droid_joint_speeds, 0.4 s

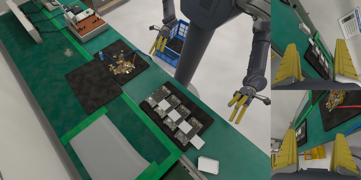R joints -33 36 -43 139 125 43 98, 253 -101 831, 81 42 -41, -9 -60 -80, 110. L joints -52 -9 37 123 -49 28 -61, 190 461 852, 96 26 -6, 17 -42 89, 110. Camera 696 434 1608, -22 -43 -88, -84 54 -6

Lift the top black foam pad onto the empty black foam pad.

[0.23, -0.14, -0.24, 0.01, 0.43, 0.56, -0.27, 0.00, -0.21, 0.20, -0.38, 0.11, 0.16, -0.94, 0.66, 0.00]
